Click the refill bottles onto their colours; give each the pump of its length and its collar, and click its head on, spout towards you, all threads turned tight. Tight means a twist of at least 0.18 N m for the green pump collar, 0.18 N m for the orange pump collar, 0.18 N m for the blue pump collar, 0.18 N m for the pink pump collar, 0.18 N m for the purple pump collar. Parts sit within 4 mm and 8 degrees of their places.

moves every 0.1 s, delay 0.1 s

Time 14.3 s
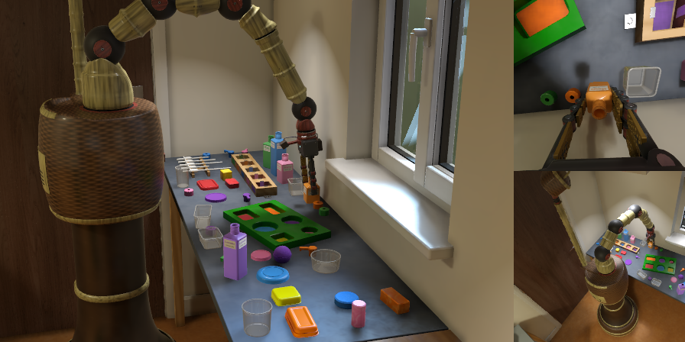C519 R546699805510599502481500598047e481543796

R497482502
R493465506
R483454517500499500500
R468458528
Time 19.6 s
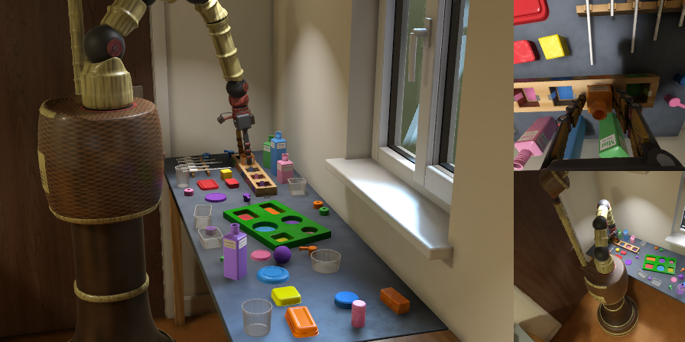C519 R489698887512599502474501597059e447535852

R500451499
R502449494
R514447486500498501500
R526448475499496503500
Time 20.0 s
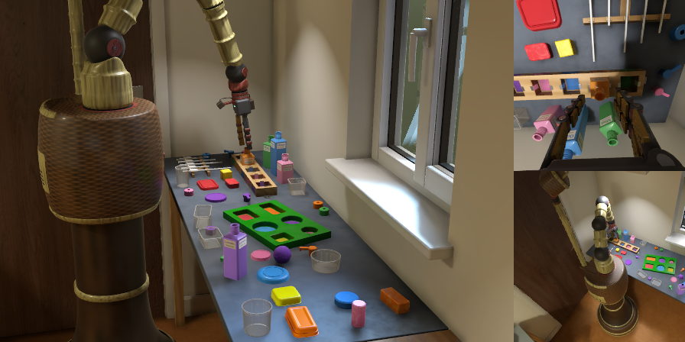C519 R489681886513599503474501597063e443521846

R538457464499495505500
R545469456499494506500
R548482453498494505500
R548492453498494504500
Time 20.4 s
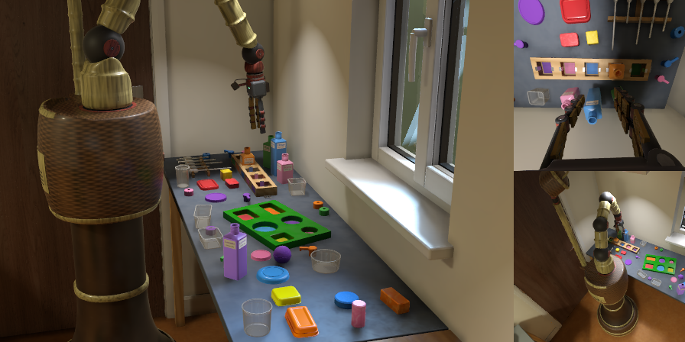C519 R504663873506600503467500594063e448511833

R542513458498495504500
R535531466498496503500
R520540479
R509535491
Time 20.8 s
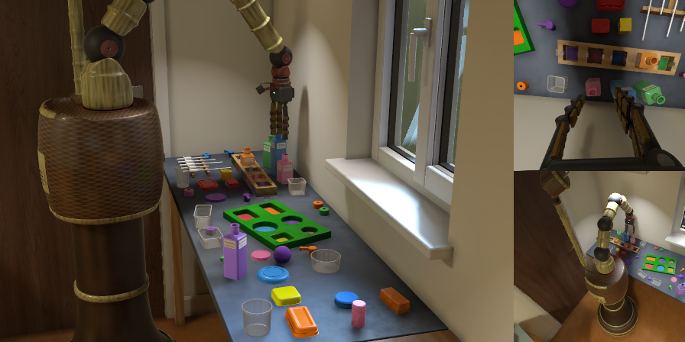C519 R523668856499600501460499592063e461519825

R500520497
hold
R499498499
hold
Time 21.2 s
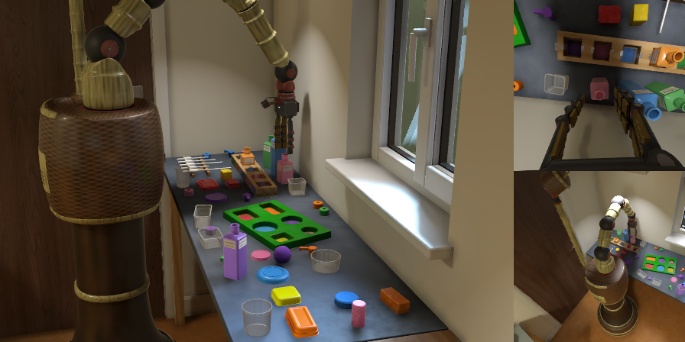C519 R525678854500600500460500592063e465526825

hold
hold
R500499500
hold
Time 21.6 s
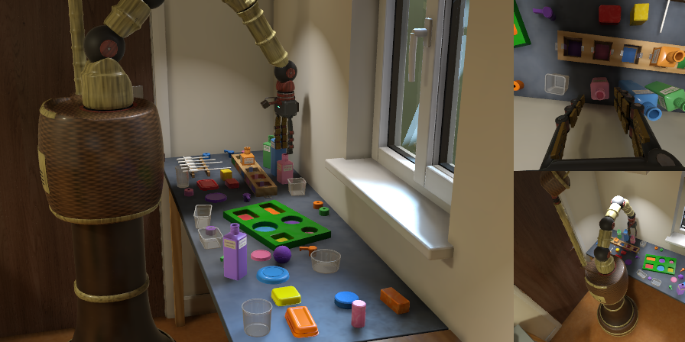C519 R525678854500600500460500592063e465527825

R499499499
hold
hold
hold
R499509499
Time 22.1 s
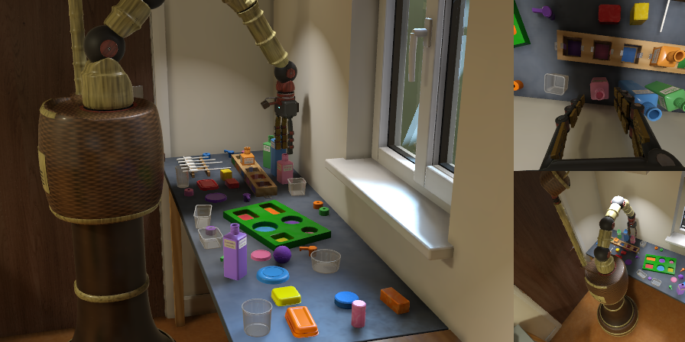C519 R525678854500600500460500592063e465527826

R499520499
R499527499
R500526500
R499524499
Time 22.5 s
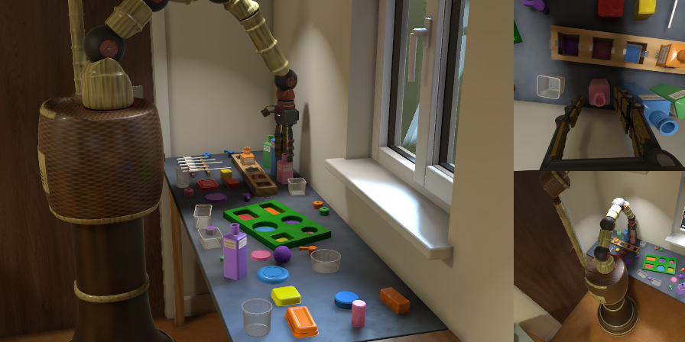C519 R525687855500600500460500592063e468533827

R498520498501501500473
R499511498
R500502499500500499500
hold
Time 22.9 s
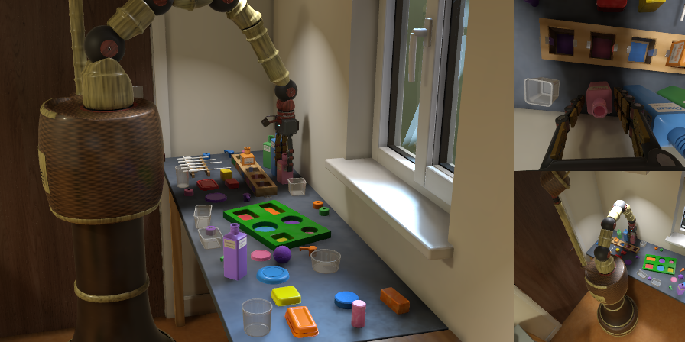C519 R525695854500600500461500592063e470540828

hold
hold
hold
hold
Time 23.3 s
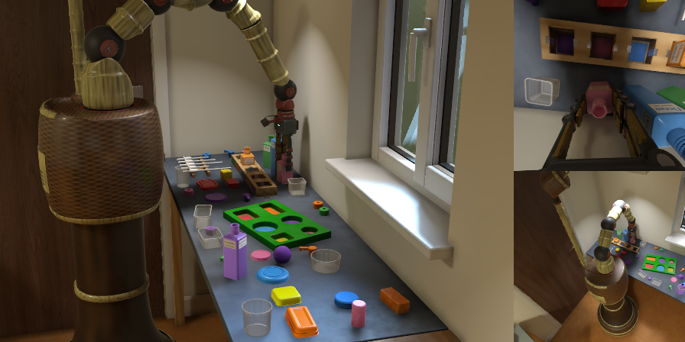C519 R525695855500600500460500592047e470539828

hold
hold
hold
hold
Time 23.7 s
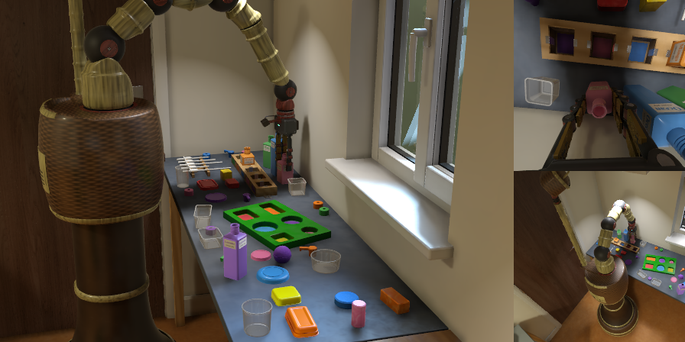C519 R525695855500600500460500592047e470539828

hold
hold
hold
R498498498
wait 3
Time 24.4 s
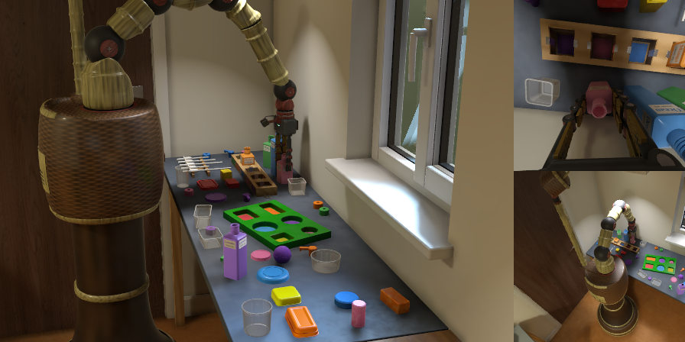C519 R525695854500600500460500592047e470539828

R498485499
R493473497500501500500
R479467493500504500500
R462472487500507500500
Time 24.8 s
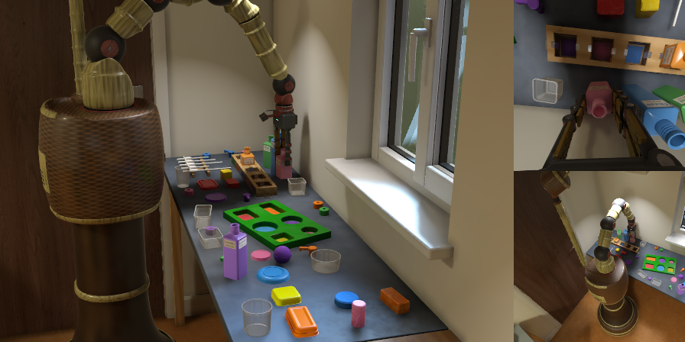C519 R523688854501600500461500592047e468534827

R453481485500508500500
R453490485500508501500
R463500488500506501500
R476506491500504501500
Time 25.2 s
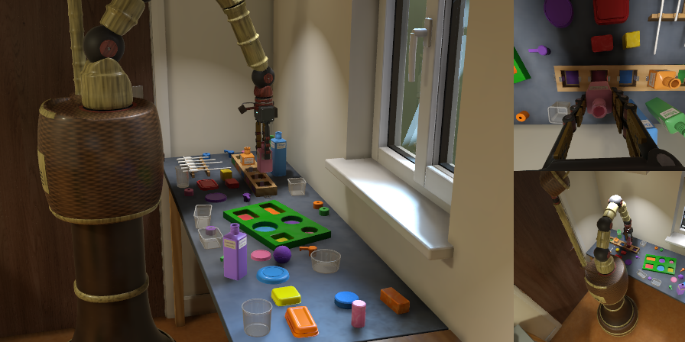C519 R504682848501600500472500596047e459521825

R488505495
hold
hold
hold
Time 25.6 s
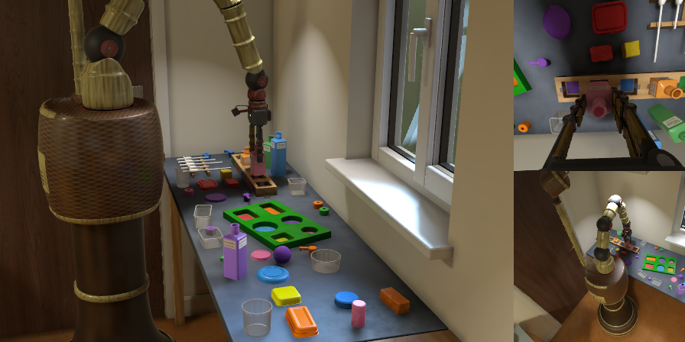C519 R500684846500600500474500597047e458520824

R499507499500500499500
R499516500
R498521500500500499500
R500520500
